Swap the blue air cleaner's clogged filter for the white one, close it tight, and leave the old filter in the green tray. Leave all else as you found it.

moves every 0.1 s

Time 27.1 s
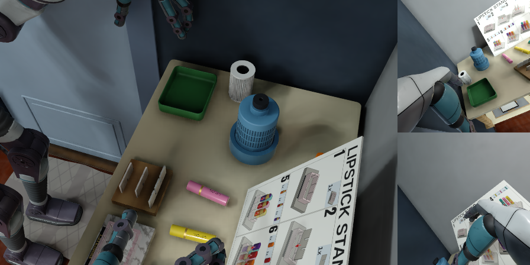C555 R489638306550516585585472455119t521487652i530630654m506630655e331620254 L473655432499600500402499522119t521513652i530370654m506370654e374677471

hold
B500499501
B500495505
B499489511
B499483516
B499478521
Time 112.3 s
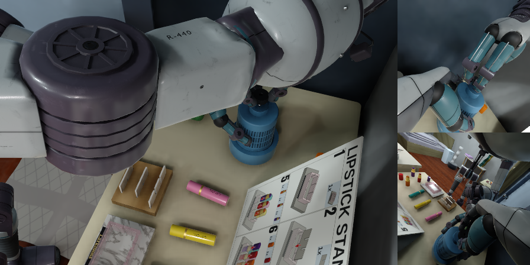C555 R529652381501600500400501502019t521537653i534577654m509578654e475576315 L527674381574553459452500413073t522490653i533397654m509396654e380668440

R499502496i498490497
R500502496
R502502497
R503501498
R504501499
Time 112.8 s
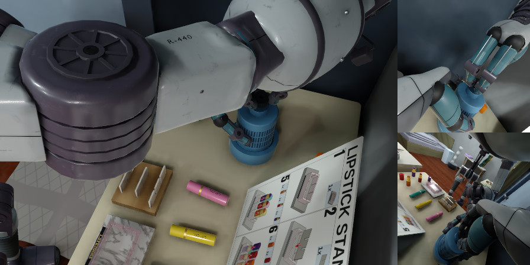C555 R530652380500600500400500502020t520538653i534577654m509579654e475576314 L527674381574553459452500413073t522490653i534397654m509396654e379668440

R504501501
R501501501
R499501501500500500500
hold
Rt503514496i499492497m499493497
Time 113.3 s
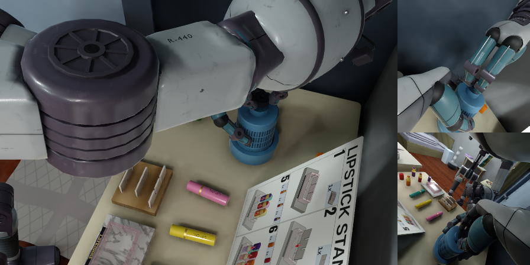C555 R530653380500600500400500502020t521538653i534577654m509579655e475576315 L527674381574553459452500413073t521490653i533397654m509396654e380668440

hold
hold
Ri498492498
R500501500
R500502500
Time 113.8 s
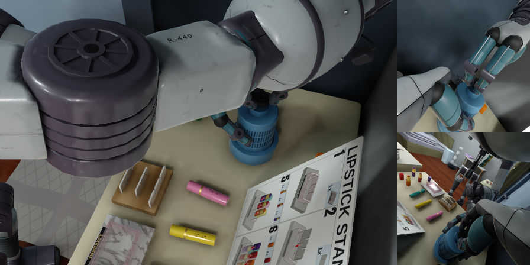C555 R530653380500600500400500502020t522538653i534578654m509578654e475576315 L527674381574553459452500413073t521490653i533397654m509396654e380668440

R500505500
R500506500
hold
R500500500t501516496i499490497 L500500500
Rt501517495m500493497
hold
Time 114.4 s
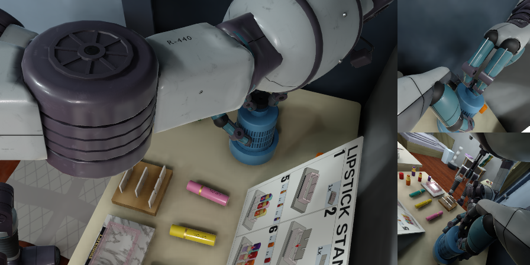C555 R530654380500600500400500502020t522538653i534577654m509578654e475577316 L527674381574553459452500413073t521490653i533397654m509396654e380668440

hold
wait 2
R500501499500514500500t500513496i498492497m500494498 L500501500t500480499m500510499
R500501499500529500500t500512497i498493498m500495499 L500502500t500481499i500509500m500509499
R500501498500544500500e500506448 Lt500483499i500508500
R500501498501553500500t501513497m500494498 Lt500484499m500508499
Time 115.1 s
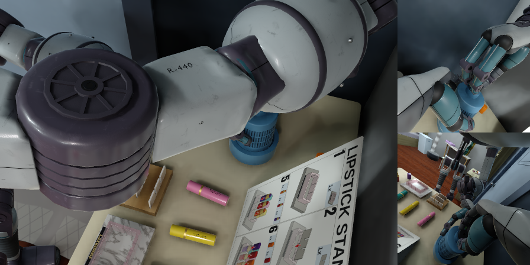C555 R530654380500600499404501528020t521537653i534577654m509579654e475579305 L527675381574553459451500413073t522490653i534397655m509396654e379668440

R500501498501558500500t502514496i499492497e493503423
R500501498502558500500t502515496 Lt500485499
R500500498502554500500t502514496e488495432 Li499508499
R500500498503549500500i498492498e489485443
R500500499503543499500e491476456 Li499507499
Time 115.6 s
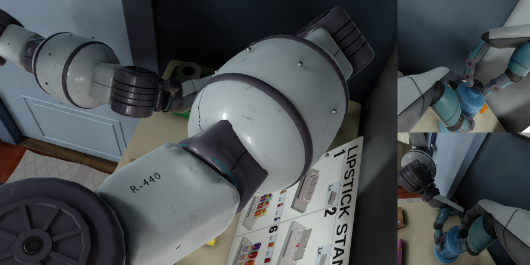C555 R529654380500600498476502597020t521538653i534578654m509579654e471576272 L527675381574553459451500413073t522490653i534397654m509396654e379668440

R499500499502536499500 Lt499486500i499507500
R499500499501531500500
R500500500501529500500e498471488
R500500499501528499500
R499500499501526499500
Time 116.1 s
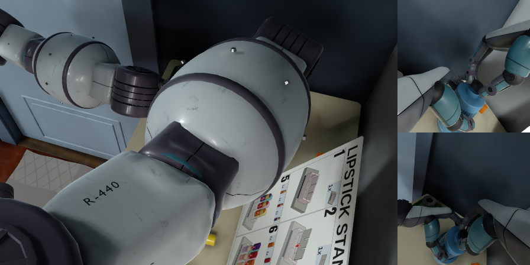C555 R529654380500600499533501594020t522538653i534578654m509579654e469562263 L527675381574553459451500413074t522490653i534397655m509396654e379668440

R499500500500524500500e502465506
R499500500500522500500e503468510
R499500500500522500500
R499501500500524500500
R499501500499528500500
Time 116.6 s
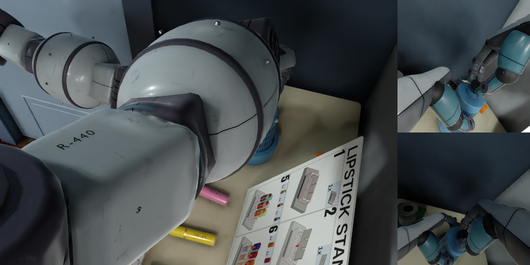C555 R529654380499600500568500573020t521538653i534578654m509579655e470551265 L527675381574553459451500413074t522491653i534397655m509396654e379668440

R499501500499531500500e502510506
R500500501499533499500
R500501502499540499500e506511519
R499501502499549500500
R500501502499555500500e512512543
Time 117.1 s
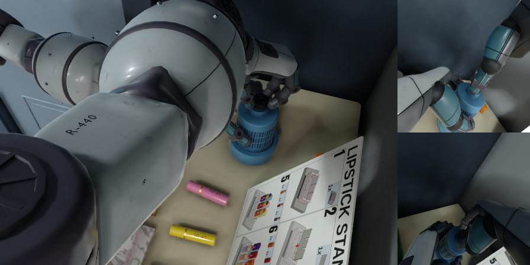C555 R529654380500600501599500515020t521538653i534578654m509579655e472557271 L527675381574553459452500413074t522491653i534397655m509396654e379668440

R500501502498558500500
R500501502498559500500e511515558
R500501502498559501500
R500501502497552501500e504518553
R500501501497542501500
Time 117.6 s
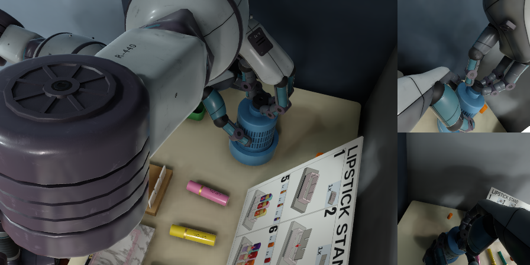C555 R529654380500600502566501425020t521538653i533577654m509579654e477566296 L527675381574553459452500413074t522491653i534397655m509396654e379669440

R500501501498527501500
R499501501498512501500 Lt500485499m500507499
hold
hold
Rt503513497i499493498
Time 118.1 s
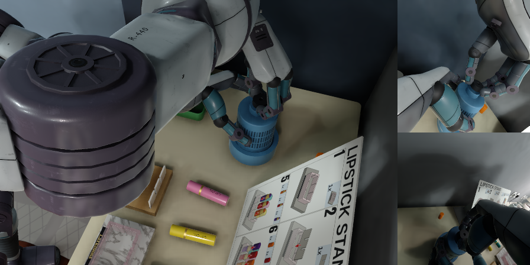C555 R529654380500600500547500412020t521538653i533577654m509579654e477569303 L527675381574553459452500413074t522490653i534397655m509396654e379668440

Rt501506499i499497499m500497499
R500501500500499500500t499500500i499500500m500500501
Rt500499500i500501500m500501500
R500501500500497500500t500499500
R500501500500487500500i500501500m500501500e500492489
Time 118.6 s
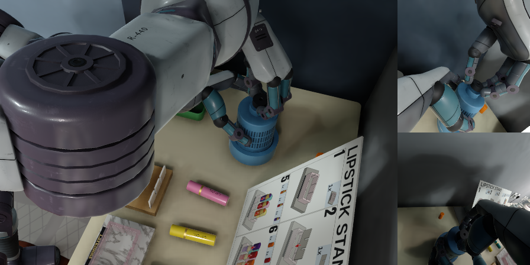C555 R529654381500600500548500412023t521536653i534579655m509580655e477569302 L527675381574553459452500413074t522490653i534397655m509396654e379668440

R500501500500473500500t500498500i500501500m500502500
R499500499501459500500t500494500i500505500m500506500e499482464
R499500499501448501500i500506500m500507500
R500499498501442500500e493480445
R500499498501441500500i500502500m500500499
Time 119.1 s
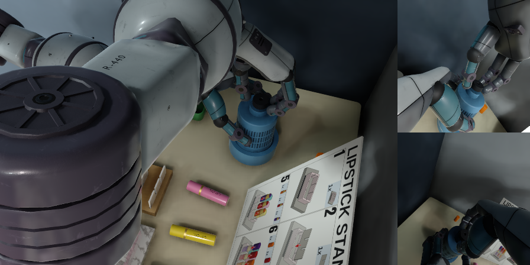C555 R529654381500600499595500468036t521530653i534586655m509588655e475561285 L527675381574553459451500413074t522490653i534397655m509396654e379668440

R499498498502443500500e488486447
R500499498502445501500m500498500
R500499499502452501500e490487466
R501499499502460501500e494480482
R501500500502465501500e497476493
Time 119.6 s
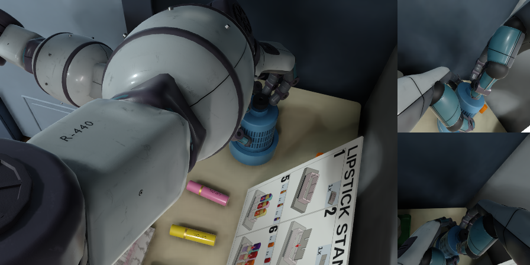C555 R528654380500600498584501554035t521530653i534586655m509586655e471553267 L527675381574553459452500413074t522490653i534397655m509396654e379668440

R502499499502469500500
R502499499502473500500
R503498499502477501500
R504498500501479501500
R502500500501479501500e498529490
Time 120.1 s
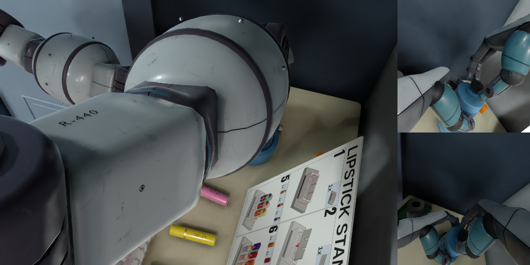C555 R529654380501600499554500584035t521530653i534586655m509586655e470548267 L527675381574553459452500413074t522490653i534397655m509396654e379668440

R501501500501478501500
R501501498500475501500
R502500499500472500500
R501500500501471500500
R501501501501469501500e503529515
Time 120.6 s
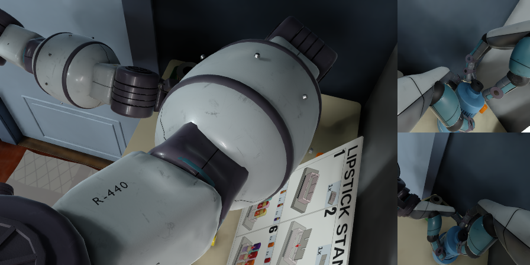C555 R529654380501600500507500600035t521530653i534586655m509586655e470567265 L527675381574553459452500413074t522490653i534397655m509396654e379668440

R501501501500463501500
R501501501499457500500
R501501501499451500500e511514553
R501501502499446500500
R501500503498443500500e511501578
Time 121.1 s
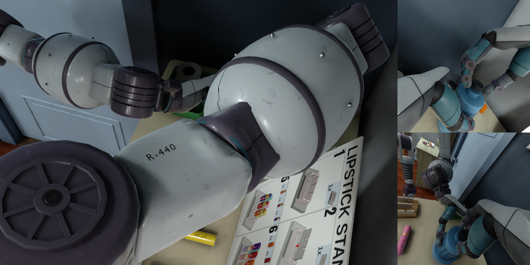C555 R529653380501600502435499576035t521530653i534586655m509586655e474577285 L527675381574553459452500412074t522490653i534397655m509396654e379668440

R500501503497441500500
R500499502497447500500e503493572
R500499502497458500500
R501499500497473499500
hold
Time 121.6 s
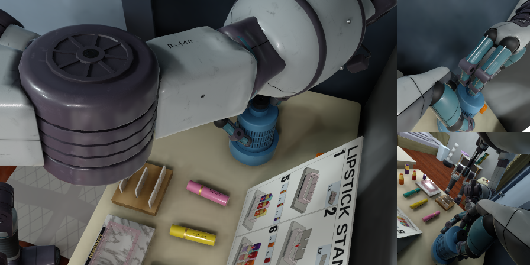C555 R529653381499600502400499505035t521530653i534586655m509586655e476576314 L527675381574553459452500413074t522490653i534397655m509396654e379669440

hold
R501500500498500500500
hold
hold
Rt501501500m500499500
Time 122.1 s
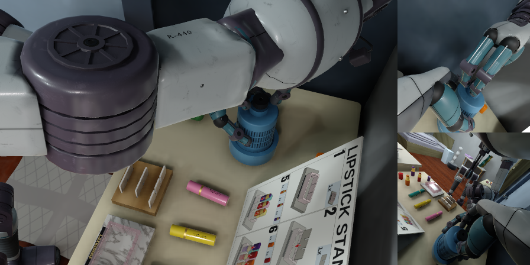C555 R529653381500600500400500503035t521530653i534586655m509586655e475576316 L527675381574553459452500413074t522490653i534397655m509396654e379669440

R500500499t501504500i500496500m500496500
R500500499500501500500t500508500i500493500m500493500 Lt501485500
Rt500510500i500490500m500490500
R500500500500502500500t500501500i500495500m500495500
Rt500498500m500499500
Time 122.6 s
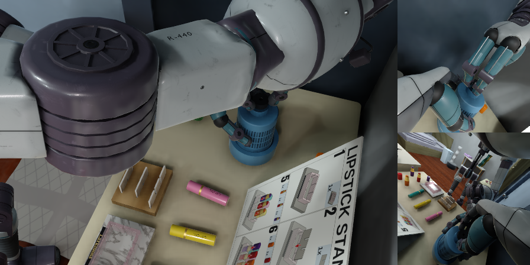C555 R529653380500600500400500504022t521535654i534578655m509578655e476576315 L527675381574553459452500413074t523490653i534397655m509396654e379669440

R500501500500503500500t501507498i499498499m500497498
R501501500500513500500t501514497i499496499m500495498
R501501500500526500500t502518495i499494498m499494497e501501472
R500501499501541500500
R500500499501551500500i499493498m499493498e498501433
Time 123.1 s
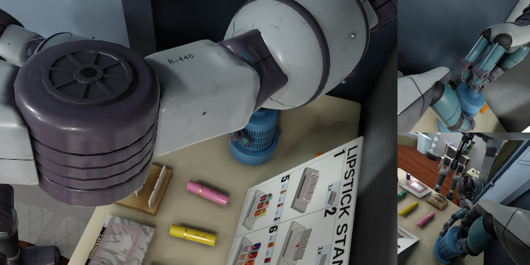C555 R529654380500600499407501537020t522537653i534578655m509577654e476576304 L527675381574553459451500413074t523490653i534397655m509396654e379668440

R500500498501557500500t501515496
R500500499502558500500e490495424
R499500499502556499500 L501501500
R499499499502552499500e488481443
R499500500503544499500e491473459
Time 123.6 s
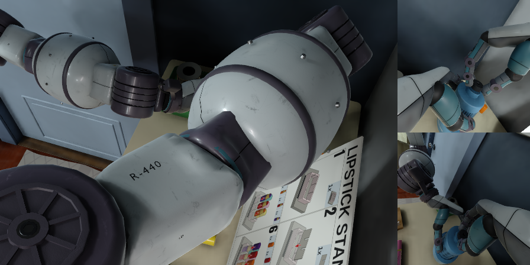C555 R529654380500600498479502598020t521537653i534578655m508577655e472572272 L527675381574553459451500413074t523490654i534397655m509396654e379669440

R499500500503536499500
R499500500501530500500
R499500500501529500500e499462495
R499500501501527499500
R499499501500523499500
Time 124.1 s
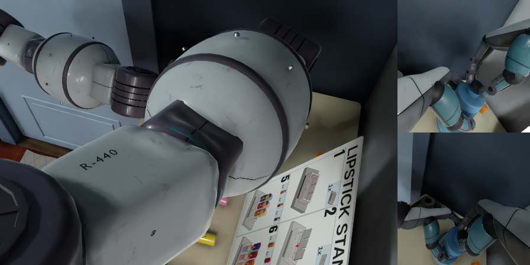C555 R529654380500600500535500594020t521537653i534577655m508577655e470554266 L527675381574553459451500413074t523490654i534397655m509396654e379668440

R499500501500521500500e501465512
R499500500500520500500e500479507
R498500500500520500500e500497499
R498500501499520500500e500513493
R499501501499524499500 Lt499485499
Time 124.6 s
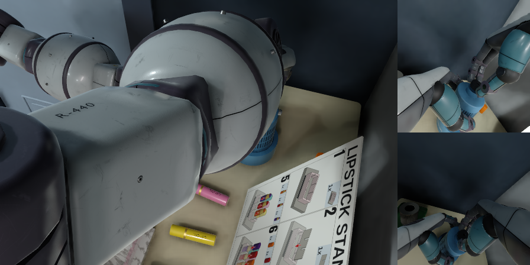C555 R529654380499600500566501575020t520537653i534577655m508577655e470547267 L527675381574553459451500413074t523490654i534397655m509396654e379669440

R500500501499529499500
R500500501500533499500
R500500501499537499500e504514513
R500500502499545499500e508511527
R500501502499552500500
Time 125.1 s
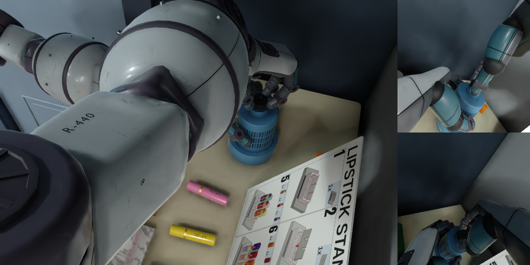C555 R529654380499600501597501523020t520537653i534578655m508577655e472555271 L527675381574553459452500413074t522490653i534397655m509396654e379668440

R500501502499557500500e512513549
R501501502498559500500
R501501502497559500500e509515560
R501501502497556500500
R501500502497546500500
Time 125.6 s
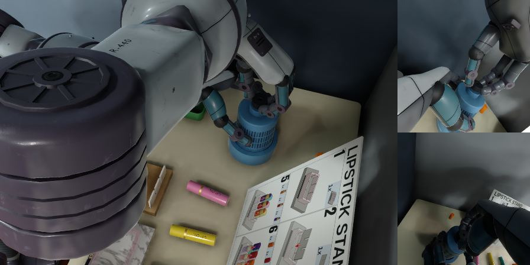C555 R529654380500600502571501430020t520537653i534577655m508577655e477563294 L527675381574553459452500412073t522490653i534397655m509396654e380668440

R500501501498534500500e501514534
R501501501498518500500
R501500501
hold
hold
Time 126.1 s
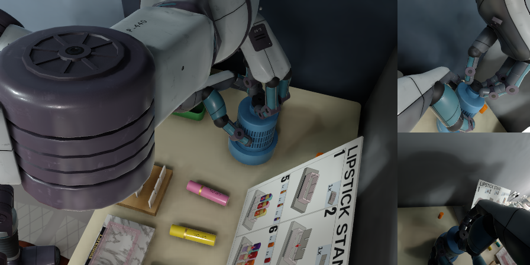C555 R529654380500600500546500411020t520537653i534577655m508577655e477567303 L527675381574553459452500413073t522490653i534397655m509396654e379668440

Rt502510498i499495499m500495498
R501501500500499500500t501502500i500499500m500499500
Rt500499500i500501500m500501500
R500501500500496500500
R500501500500486500500t500500499i500501500m500501500
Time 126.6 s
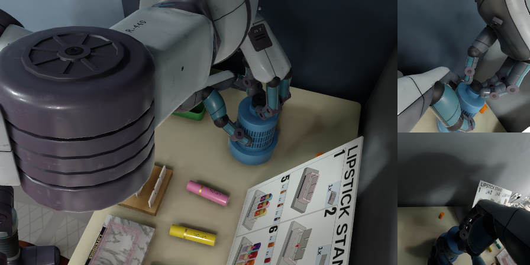C555 R529654381500600500550500414023t520535653i534579655m508579655e477567303 L527675381574553459452500413073t522490653i534397655m509396654e379668440

R500500500500473500500t500499500i500501500m500501500
R500500499500459500500t500496500i500504500m500504500e499482465
R500500499501448500500t501493500i500506499m500508499
R500499499501443501500t501495500i500505500m501508499e493480446
R499500498501442501500t501499500m501503500e490484445
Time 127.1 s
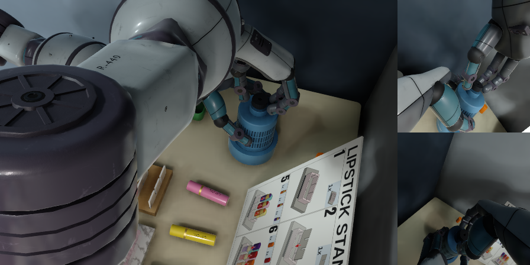C555 R529654381500600498597500477037t521529653i534585655m509587654e476559285 L527675381574553459452500413073t522490653i534397655m509396654e379668440

R499499499502442500500e488486448
R499501498502444500500
R500499498502452500500e490489466
R501500499502460501500e494484481
R501499500502465501500e497476494
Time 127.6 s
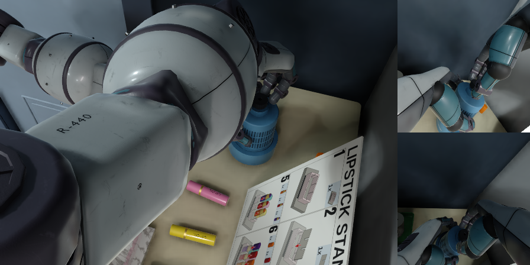C555 R528654380500600498581501559035t521530653i534586655m509586655e471552268 L527675381574553459452500413073t522490653i534397655m509396654e379668440

R501500500502469501500
R502498499502474501500
R502500499501478501500
R503500499501479500500
R502500501501479500500e499528489
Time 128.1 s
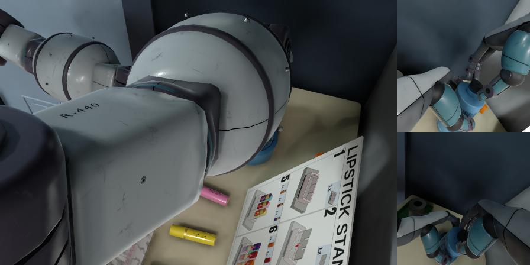C555 R529654380501600499548500588035t521530653i534586655m509586655e471546268 L527675381574553459452500413074t522490653i534397655m509396654e379668440

R501500500501479501500e497545484
R501501499500476501500e496553487
R501500499500472500500
R501501499500470500500
R500501500500468501500
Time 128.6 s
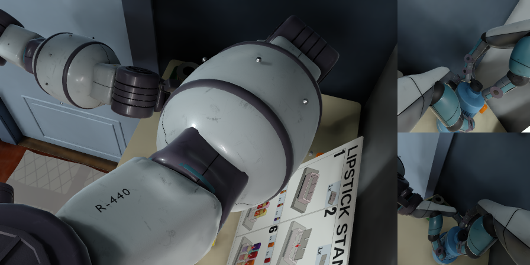C555 R529653380501600500503500600035t521530653i534586655m509586655e470568264 L527675381574553459452500413073t522490653i534397655m509396654e379668440

R500501501500462501500e506525528
R500502501500456501500
R501501502500451501500e512513554
R501502502499446501500
R501500502498442500500e511501576
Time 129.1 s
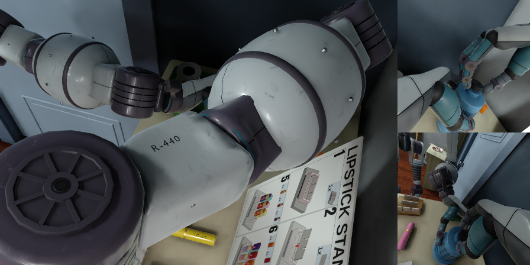C555 R529654380500600502427499569035t521530653i534586655m509586655e474578285 L527675381574553459452500412073t522490653i534397655m509396654e379668440

R500501502498441500500
R500500502497448500500e502493571
R499500502497458499500
R500498500497473499500
R500500499497488500500
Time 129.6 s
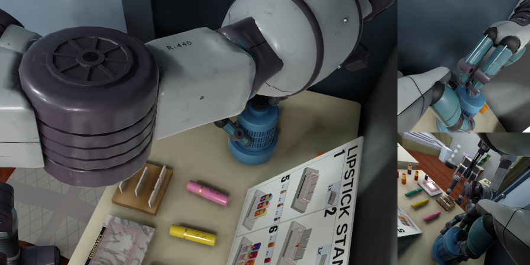C555 R528654381499600502400499503035t521530653i534586655m509586655e475577313 L527675381574553459452500413074t522490653i534397655m509396654e380668440

hold
hold
R501500500499500499500
hold
Rt500502500i500497500m500497500
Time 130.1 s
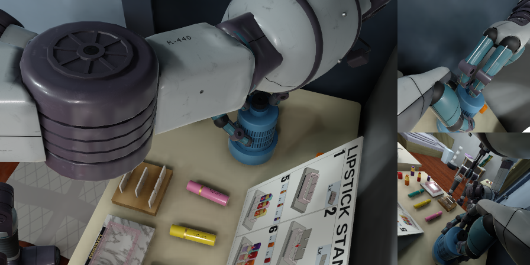C555 R529654381500600500400500503035t521530653i534586655m509586655e475576314 L527675381574553459452500413073t522490653i534397655m509396654e379668440

Rt500506500i500493500m500494500
R500500500500501500500t500509500i500491500m500491500
Rt500510500m500494500
R500500500500502500500t500498500i500494500m500494500
Rt501503499i499497499m500498499
